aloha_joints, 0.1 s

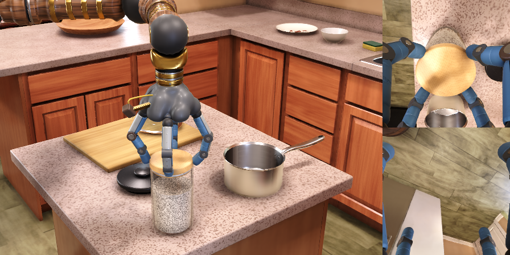R joints -41 106 72 118 74 99 140, 563 -370 367, 9 5 -100, 77 -64 4, 195, tips 0 -110 179, 109 0 179, 0 109 179, -109 0 179. L joints 37 91 -88 89 91 -91 80, 756 178 183, 0 0 -100, -88 -48 1, 92, tips 0 54 178, 56 0 178, 0 -57 178, -55 0 178. Torso joints 381. Camera 1319 -663 708, -47 78 -41, 86 52 0
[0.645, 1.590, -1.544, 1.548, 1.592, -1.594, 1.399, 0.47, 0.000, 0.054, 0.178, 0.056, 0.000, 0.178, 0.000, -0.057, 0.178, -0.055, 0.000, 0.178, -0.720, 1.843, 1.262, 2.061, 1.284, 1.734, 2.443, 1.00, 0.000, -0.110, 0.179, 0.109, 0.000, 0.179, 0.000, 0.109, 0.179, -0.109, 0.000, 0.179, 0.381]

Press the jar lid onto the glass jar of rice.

[0.645, 1.579, -1.551, 1.547, 1.581, -1.587, 1.398, 0.39, 0.000, 0.028, 0.169, 0.018, 0.000, 0.164, 0.000, -0.018, 0.164, -0.018, 0.000, 0.164, -0.719, 1.842, 1.263, 2.059, 1.285, 1.735, 2.445, 1.00, 0.000, -0.110, 0.179, 0.109, 0.000, 0.179, 0.000, 0.109, 0.179, -0.109, 0.000, 0.179, 0.380]
